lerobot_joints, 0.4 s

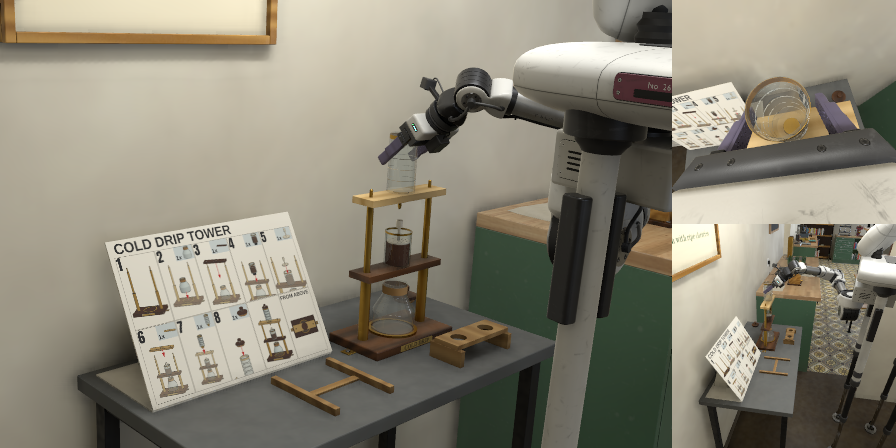R joints 73 103 -66 122 -98 67 46, 761 -20 392, 72 17 -67, 22 -98 -1, 82. Torso joints 631. Base. Camera -624 1026 679, 81 -53 -24, -53 -84 5
{"j1.pos": 73.1, "j2.pos": 103.5, "j3.pos": -65.7, "j4.pos": 121.9, "j5.pos": -97.6, "j6.pos": 66.5, "j7.pos": 45.6, "grip.pos": 75, "t1.pos": 631.1, "forward.pos": 0.0, "left.pos": 0.0, "turn_left.pos": 0.0}

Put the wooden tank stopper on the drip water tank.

{"j1.pos": 78.6, "j2.pos": 103.0, "j3.pos": -61.1, "j4.pos": 127.2, "j5.pos": -94.6, "j6.pos": 68.2, "j7.pos": 45.6, "grip.pos": 75, "t1.pos": 631.0, "forward.pos": -0.1, "left.pos": 0.1, "turn_left.pos": 0.0}
